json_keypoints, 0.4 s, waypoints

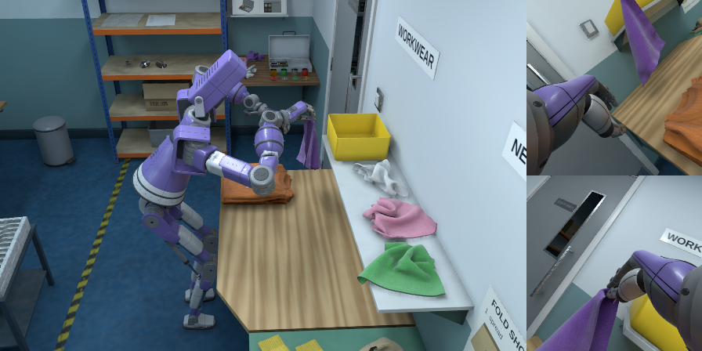R 563 -17 1228, 73 31 -61, 57 24 79, 0, tips 16 39 125, 22 54 127, 7 53 127, -12 47 121. L 482 278 994, 36 -25 -90, -76 48 -44, 41, tips 16 -19 125, 21 -74 126, 4 -75 125, -13 -75 121. Base. Camera 164 -1803 2141, 9 82 -56, 99 -10 1
{"right": {"points": [476.2, -54.2, 1301.8, 557.7, -19.6, 1220.1, 569.0, -14.8, 1235.9], "thumb": [15.9, 39.3, 125.0], "index": [22.0, 53.9, 126.5], "middle": [7.1, 53.4, 126.7], "ring": [-12.2, 47.0, 121.2]}, "left": {"points": [438.5, 307.1, 1101.3, 459.3, 292.3, 980.2, 505.2, 263.0, 1006.9], "thumb": [15.6, -18.7, 124.6], "index": [20.7, -74.1, 125.7], "middle": [3.9, -74.7, 125.1], "ring": [-12.6, -75.0, 121.4]}, "base": [0.0, 0.0, 0.000]}

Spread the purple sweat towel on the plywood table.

{"right": {"points": [444.2, -90.6, 1334.7, 528.1, -50.8, 1257.9, 538.4, -45.9, 1274.4], "thumb": [21.3, 82.5, 99.8], "index": [18.3, 26.6, 112.3], "middle": [4.8, 37.6, 117.7], "ring": [-12.2, 47.4, 121.6]}, "left": {"points": [429.3, 303.7, 1103.7, 453.4, 285.8, 983.6, 496.9, 254.8, 1012.3], "thumb": [15.4, -18.7, 124.6], "index": [20.6, -74.0, 125.7], "middle": [3.9, -74.8, 125.1], "ring": [-12.1, -75.0, 121.5]}, "base": [-0.1, 0.0, 0.000]}
